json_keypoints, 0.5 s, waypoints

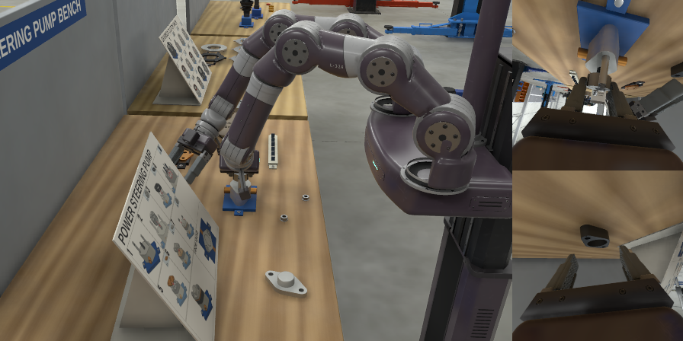R 626 -135 64, 48 60 -64, -78 62 0, 77. L 458 -118 87, 1 -76 -65, 100 1 0, 41. Base. Camera 392 1104 729, 2 -89 -46, -100 -3 2
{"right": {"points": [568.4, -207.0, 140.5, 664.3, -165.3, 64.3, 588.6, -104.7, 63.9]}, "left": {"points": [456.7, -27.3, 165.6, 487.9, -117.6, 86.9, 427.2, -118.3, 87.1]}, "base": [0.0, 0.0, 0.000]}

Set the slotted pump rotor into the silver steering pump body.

{"right": {"points": [568.7, -206.7, 140.5, 664.6, -165.1, 64.2, 588.9, -104.5, 63.8]}, "left": {"points": [456.4, -26.8, 152.6, 482.6, -117.1, 74.0, 431.8, -117.8, 74.2]}, "base": [-0.1, 0.0, 0.000]}
